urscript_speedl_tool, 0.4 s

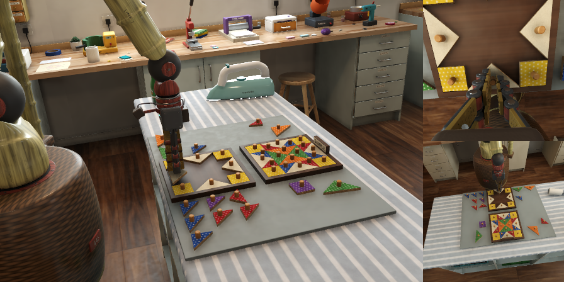R -135 543 1034, 0 100 -1, 22 -1 -97, 8. Base. Camera 597, -3 42 91, 100 7 0

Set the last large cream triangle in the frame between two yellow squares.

speedl(in_tool([-0.007, 0.000, 0.019, 0.00, 0.00, 0.00]), a=5)
rq_move(255)
set_base([0.000, 0.000, 0.000])
